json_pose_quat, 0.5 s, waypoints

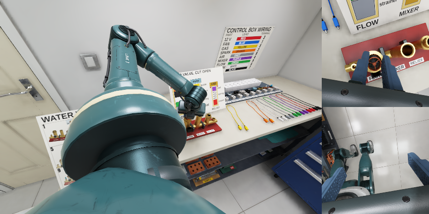R 308 -280 368, 0 0 -100, 0 -100 0, 110. L 336 447 134, 26 42 -87, 86 -52 0, 22. Base. Head 71 38. Camera 57 81 533, 26 74 -62, 95 -33 0
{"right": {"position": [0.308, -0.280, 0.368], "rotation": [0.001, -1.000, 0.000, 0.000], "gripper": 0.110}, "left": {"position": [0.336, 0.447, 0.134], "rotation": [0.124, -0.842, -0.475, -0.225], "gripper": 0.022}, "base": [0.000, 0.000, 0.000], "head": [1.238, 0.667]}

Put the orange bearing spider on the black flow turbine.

{"right": {"position": [0.309, -0.280, 0.368]}, "left": {"rotation": [0.123, -0.842, -0.475, -0.223], "gripper": 0.032}}
